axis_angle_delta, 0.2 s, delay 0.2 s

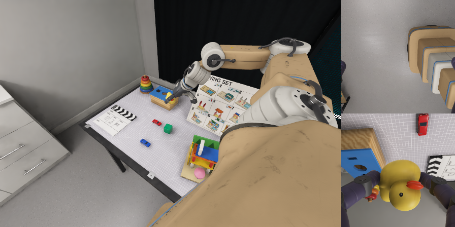R 410 -474 949, 57 -4 -82, 7 100 -1, 42, tips 0 -29 146, 0 30 147. L 404 355 1135, 0 0 -100, 0 -100 0, 126, tips 0 75 146, 0 -74 147. Base. Head -50 45. Camera 73 -64 1374, 45 -54 -71, -77 -64 0

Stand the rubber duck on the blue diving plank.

right position: -1.5 5.3 2.9; rotation: 0.01 -0.01 1.00 25.3; gripper: 3.8; thumb: 0.0 0.2 0.0; index: 0.0 -0.3 -0.1
left position: 0.0 0.0 0.0
base: 0.0 0.0 0.0
head: 0.2 0.0
